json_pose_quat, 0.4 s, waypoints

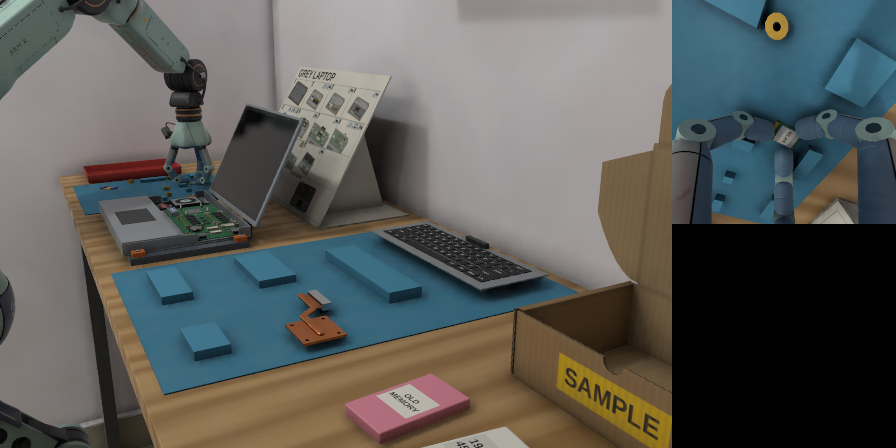R 454 348 0, 0 -1 -100, 100 -8 0, 23, tips 0 -19 133, 18 10 133, -17 10 133. Base. Camera 99 -1183 345, 41 87 -28, 90 -43 -2
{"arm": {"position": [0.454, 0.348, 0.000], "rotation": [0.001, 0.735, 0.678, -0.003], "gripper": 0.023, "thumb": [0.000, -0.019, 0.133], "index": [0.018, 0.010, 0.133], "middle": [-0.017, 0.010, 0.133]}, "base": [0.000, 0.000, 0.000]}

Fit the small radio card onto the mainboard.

{"arm": {"position": [0.454, 0.347, -0.001], "rotation": [0.001, 0.735, 0.678, -0.004], "gripper": 0.008, "thumb": [0.000, -0.019, 0.131], "index": [0.016, 0.009, 0.131], "middle": [-0.014, 0.009, 0.131]}}
